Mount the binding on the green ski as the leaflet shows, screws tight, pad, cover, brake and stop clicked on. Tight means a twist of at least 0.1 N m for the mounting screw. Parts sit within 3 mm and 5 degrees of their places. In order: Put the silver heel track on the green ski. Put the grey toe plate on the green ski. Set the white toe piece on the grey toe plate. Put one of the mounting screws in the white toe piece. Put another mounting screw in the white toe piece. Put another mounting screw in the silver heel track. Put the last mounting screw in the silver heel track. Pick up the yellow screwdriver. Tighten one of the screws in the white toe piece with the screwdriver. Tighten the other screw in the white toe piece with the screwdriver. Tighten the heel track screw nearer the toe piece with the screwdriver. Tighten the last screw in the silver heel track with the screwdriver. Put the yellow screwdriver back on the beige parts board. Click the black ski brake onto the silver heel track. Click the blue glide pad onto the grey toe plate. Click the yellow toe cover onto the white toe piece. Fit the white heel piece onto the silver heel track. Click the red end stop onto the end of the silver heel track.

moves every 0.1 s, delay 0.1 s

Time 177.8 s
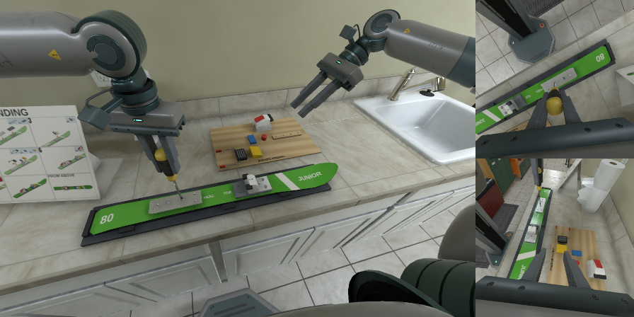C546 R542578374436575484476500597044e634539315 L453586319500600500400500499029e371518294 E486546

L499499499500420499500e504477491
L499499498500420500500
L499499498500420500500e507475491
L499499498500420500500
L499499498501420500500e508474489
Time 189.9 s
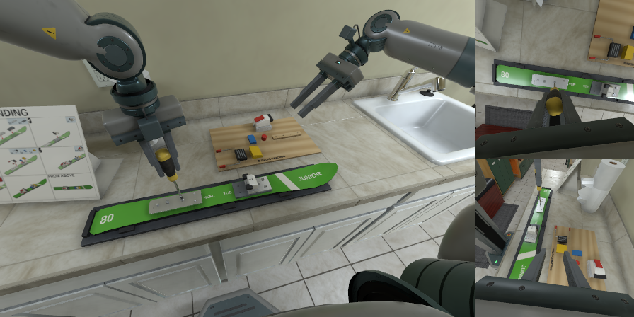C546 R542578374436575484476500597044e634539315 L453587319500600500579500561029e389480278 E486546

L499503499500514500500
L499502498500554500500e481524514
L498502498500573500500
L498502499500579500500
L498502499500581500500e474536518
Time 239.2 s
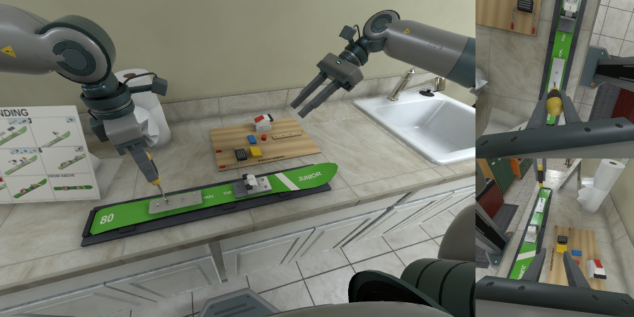C546 R542578374436575484476500597044e634539315 L442587317500600500565500424029e367503280 E486546

L500499499501420500500e515474491
L500499499501420500500
L499498499500420500500e519471489
L499498498500420500500
L499501499500420500500
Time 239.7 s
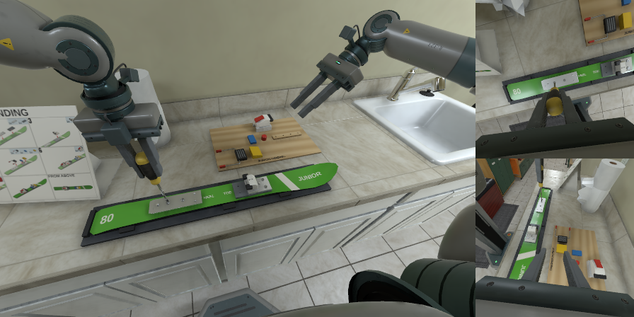C546 R542578374436575484476500597044e634539315 L442587317500600500597500526029e373492276 E486546

L499505499500421500500e526471492
L499507499500451500500e518483498
L499504498500499500500
L499502498500544500500
L498502498500569500500
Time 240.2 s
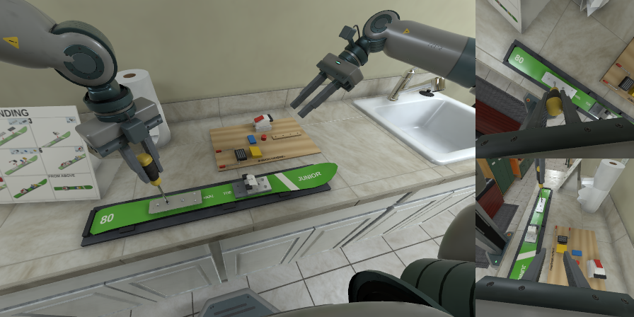C546 R542578374436575484476500597044e633539316 L442589317500600500560500580029e380482273 E486546

L498502499500578500500e478534515
L498502499500580500500
L498502499500581500500e483531513
L498502499500581500500
L498502499500582500500e485530512
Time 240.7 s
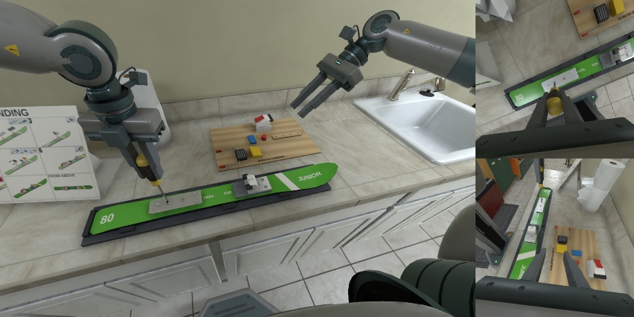C546 R542578374436575484476500597044e634539316 L442589317499600500599501486029e372494278 E486546

L498502499500582500500
L498502500500581499500e488530511
L498502500500581500500
L499502500500581500500e491527510
L499502500500581500500
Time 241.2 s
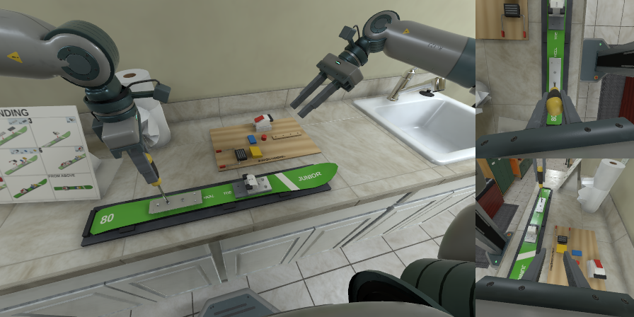C546 R542578374436575484476500597044e634539316 L442589317499600500531500405029e367504282 E486546

L499502500500572499500e492523507
L499502499500558499500
L499502499500545499500
L499502499500538500500
L499502499500535500500
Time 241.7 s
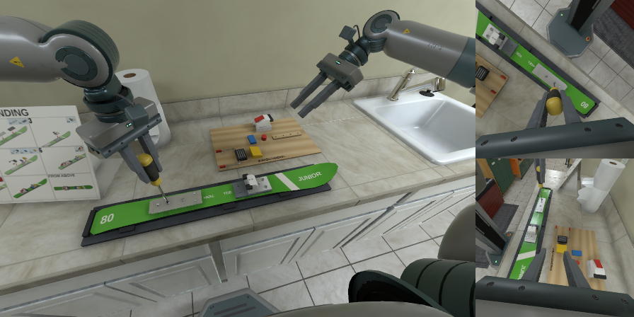C546 R542578374436575484476500597044e634539316 L442589317499600501452500412029e364512284 E486546

L499502499500535499500
L499502499500534499500e497512503
L499502499500534499500
L499502499500534500500
L499502499500534500500
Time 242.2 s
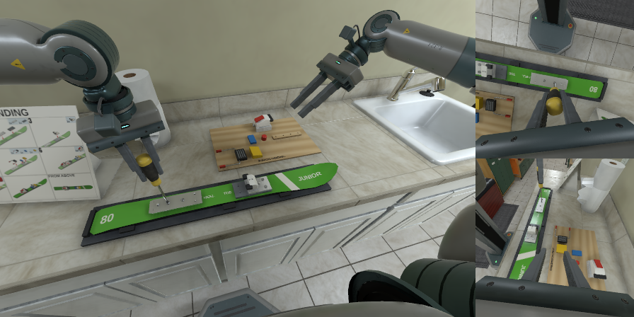C546 R542578374436575484476500597044e634539316 L442589317499600501415500448029e363516285 E486546

L499502499500534500500
L499502499500534499500e498511503
L499502499500534499500
L499502499500535499500
L499502499500535500500
